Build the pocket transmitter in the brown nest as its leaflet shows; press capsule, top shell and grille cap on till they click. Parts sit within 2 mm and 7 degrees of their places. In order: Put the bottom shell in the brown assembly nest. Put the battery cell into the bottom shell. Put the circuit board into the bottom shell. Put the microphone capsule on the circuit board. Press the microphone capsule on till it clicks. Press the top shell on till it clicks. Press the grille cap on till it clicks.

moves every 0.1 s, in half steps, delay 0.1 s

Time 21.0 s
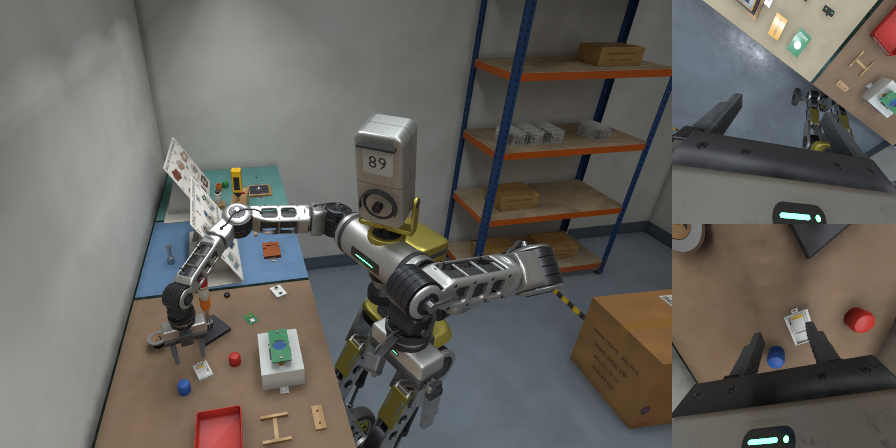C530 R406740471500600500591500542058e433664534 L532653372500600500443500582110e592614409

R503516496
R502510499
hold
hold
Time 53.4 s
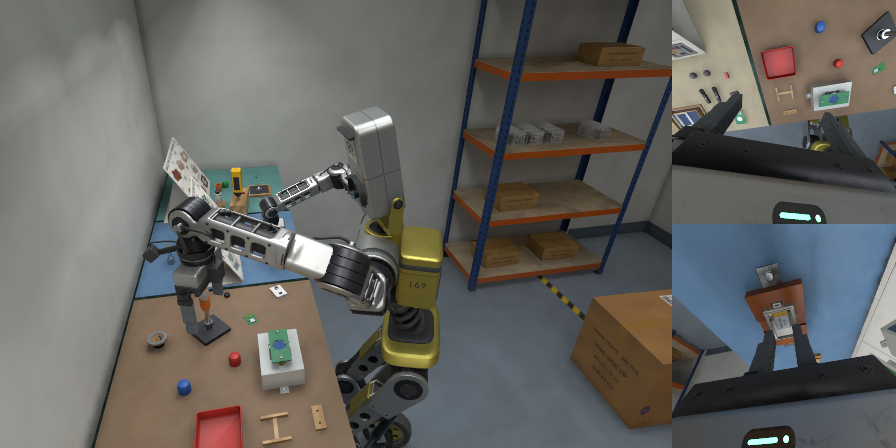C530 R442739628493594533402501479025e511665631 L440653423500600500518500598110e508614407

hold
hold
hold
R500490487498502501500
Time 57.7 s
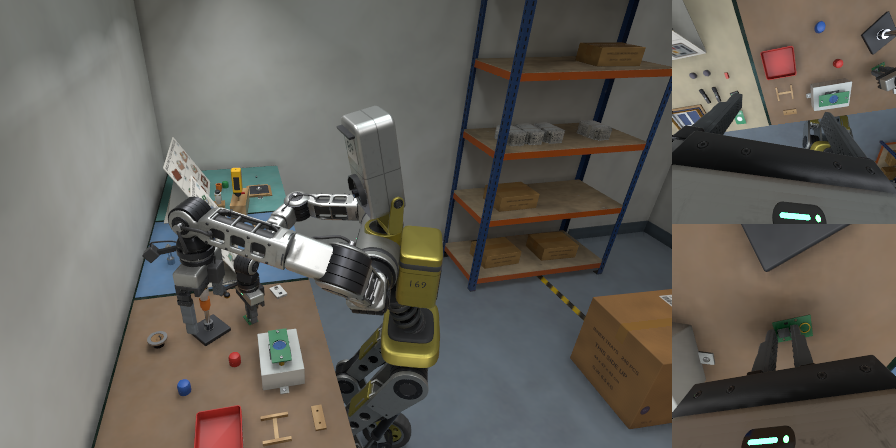C530 R440748524500600500442500581020e474675584 L440653423500600500518500598110e508614407

hold
R500500500500500500492
hold
hold
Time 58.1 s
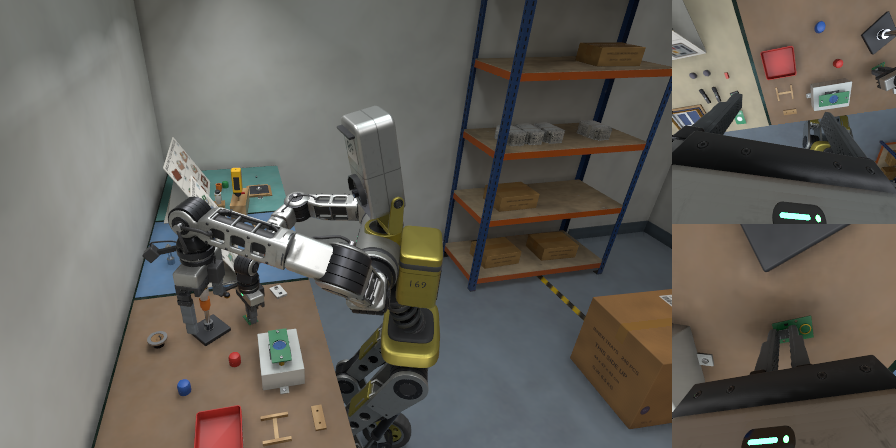C530 R440748524500600500442500581015e474675584 L440653423500600500518500598110e508614407

hold
R501484502500500500494
R501468506500502500500
R499456529500504500500e504468527
R497450555500506500500 Le500500500
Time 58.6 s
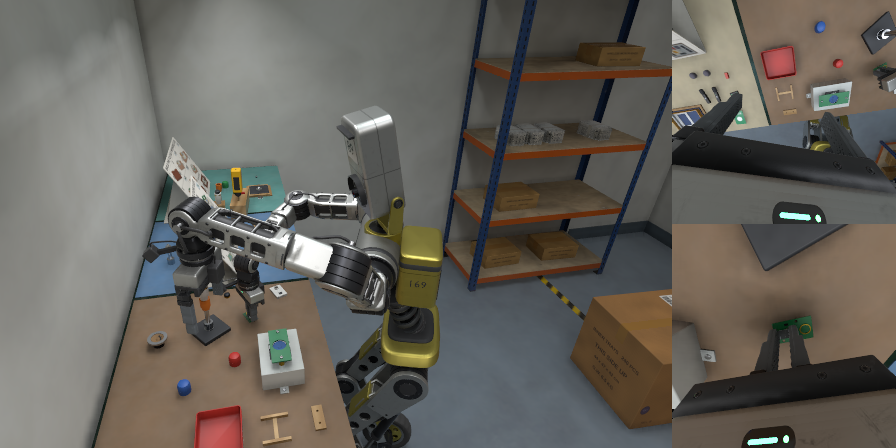C530 R440744525500600500443500582015e475671587 L440653423500600500518500598110e508615407

R500444573500510500500
R498444585500512500500
R500450593501510497500
R501452595501510497500
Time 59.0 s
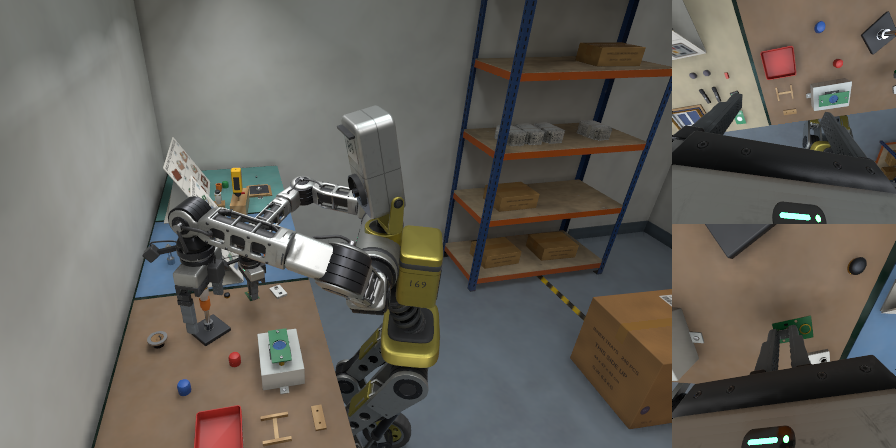C530 R439732542500600500449500586015e481664602 L440653423500600500518500598110e508614407

R503456598500512500500
R505462599500512500500
R504472602502510499500
R505482604502510499500e552488553
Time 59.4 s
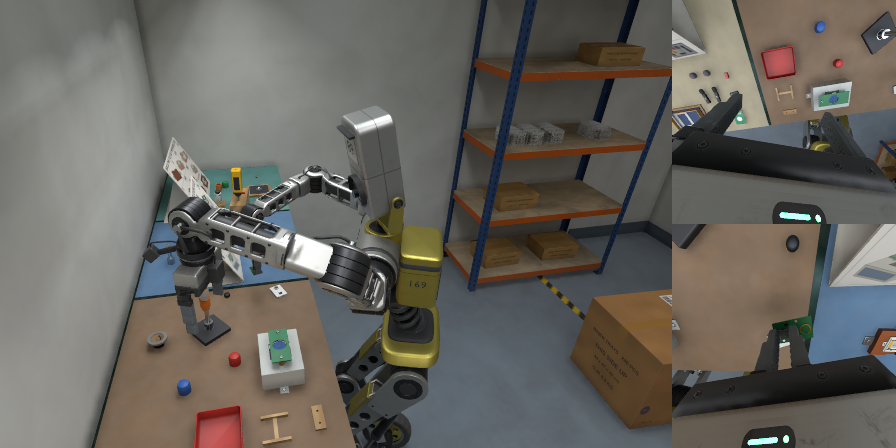C530 R440723564500600500456500590015e492661617 L440653423500600500518500598110e508614407

R508492605500510500500
R508504605500512500500
R506516606502512499500
R503524605502510499500
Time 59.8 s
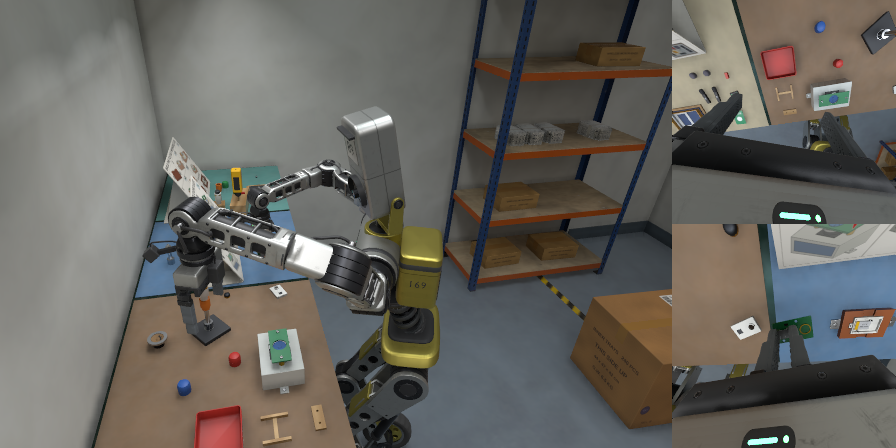C530 R442722587500600500464500593015e504661627 L440653423500600500518500598110e508614407

R502532601500510500500e539510526
R503536598501512502500
R503538594501512502500
R503540585500510500500
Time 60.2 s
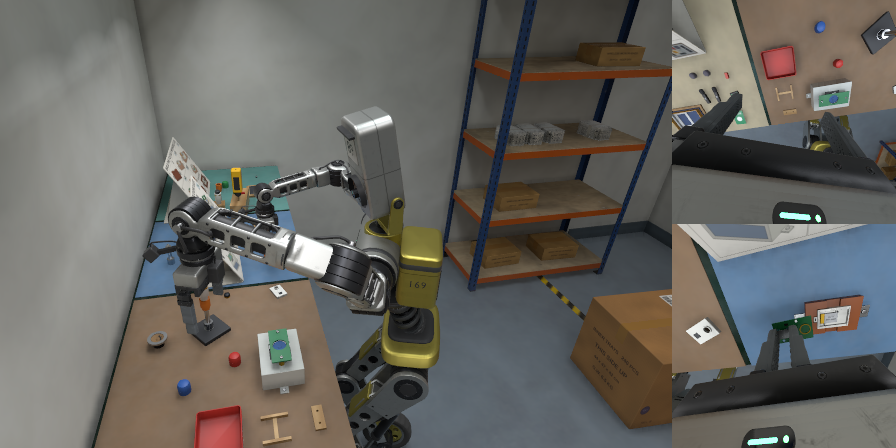C530 R443729610500600500472500596015e512665632 L440653423500600500518500598110e508614407

R501534566502508499500
R501526548502506499500
R501520530
R501514520501502502500
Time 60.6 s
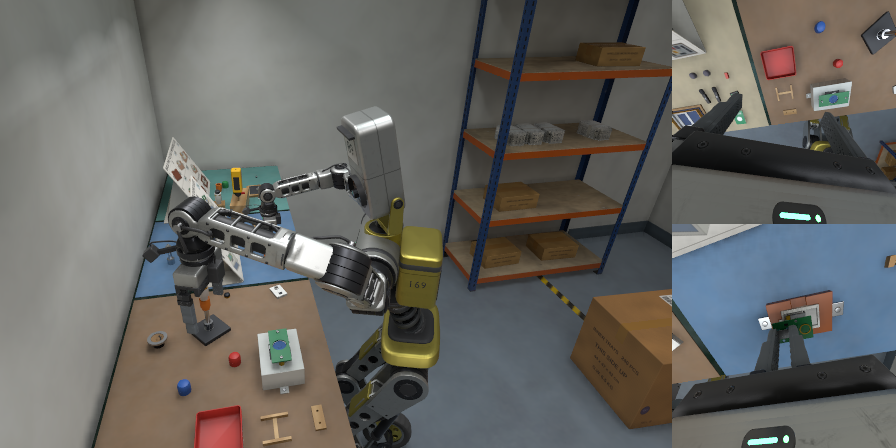C530 R443736623501600500477500597015e513668632 L440653423500600500518500598110e508614407

R499510512
R499506507500502500500
R499504503
hold
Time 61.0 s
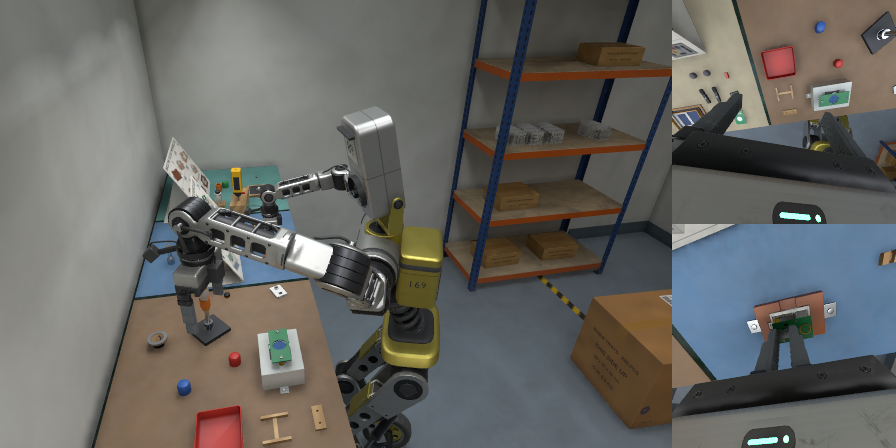C530 R443738625500600500478500598015e513668633 L440653423500600500518500598110e508614407

hold
hold
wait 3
R500504500
R499510498499500498500
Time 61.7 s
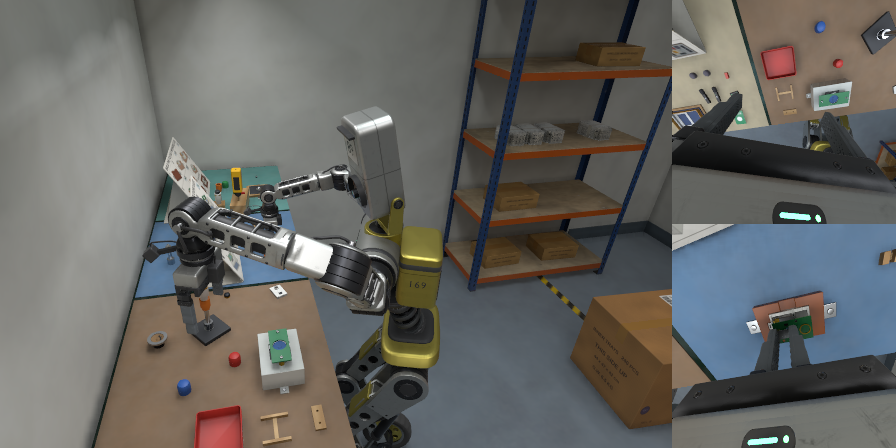C530 R443739625500600500478500598015e513668633 L440653423500600500518500598110e508614407

R499514498
R499514498499500498500
R497514499499502498500
R497512499
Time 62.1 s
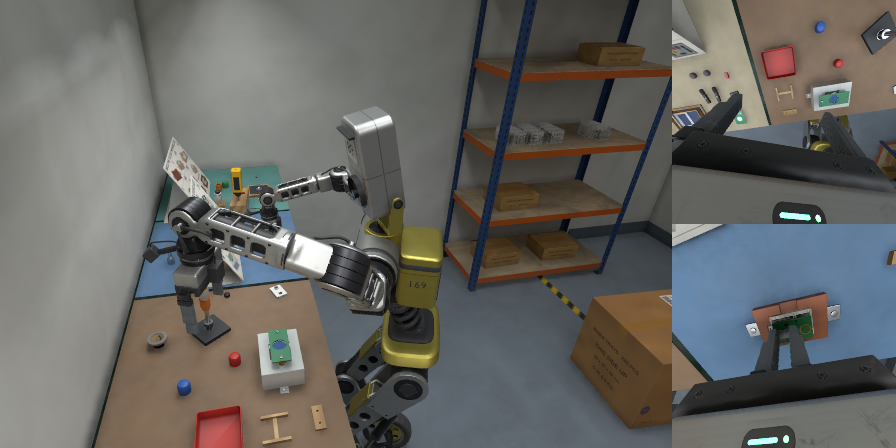C530 R443742625502600499479501598015e512670632 L440653423500600500518500598110e508614407

R499510498499500498500
R500508500
R500506500
R500504500
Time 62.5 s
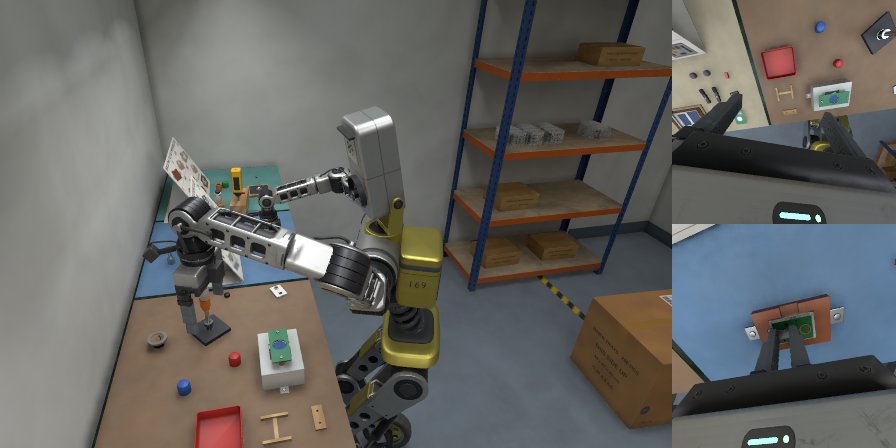C530 R443744625503600499479502598015e511671631 L440653423500600500518500598110e508614407

R500504500
R500504500
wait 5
R500500500
R500498500500500500510
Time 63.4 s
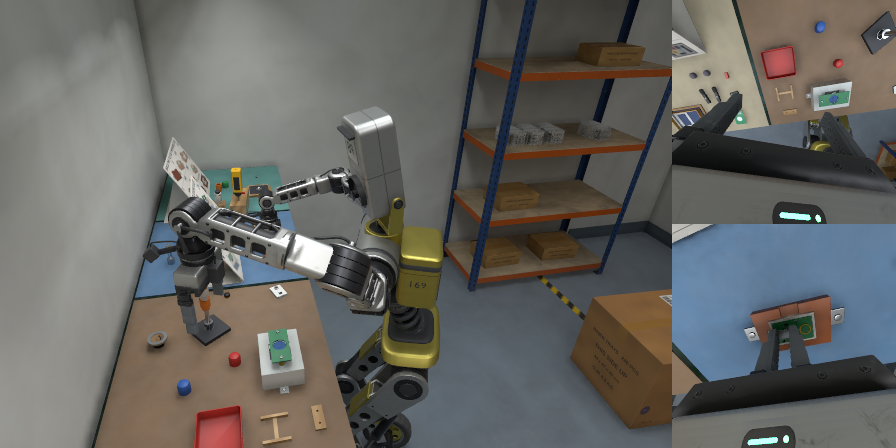C530 R443744625502600499479501598015e511671631 L440653423500600500518500598110e508614407

R500498500500500500505
R501496502
R501486502e498488501
R500474500500502500505
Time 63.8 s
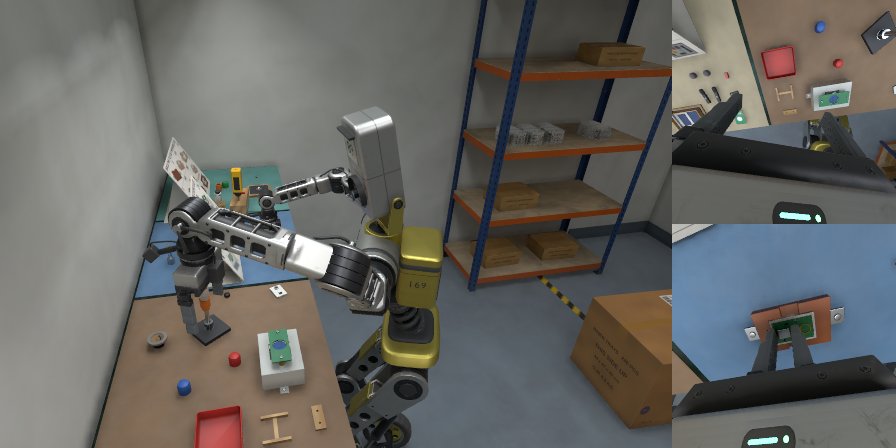C530 R443743625503600499479501598020e511670631 L440653423500600500518500598110e508614407

R499466498500512500500
R500462500500522500500
R502454499501530502500
R503448501501536502500
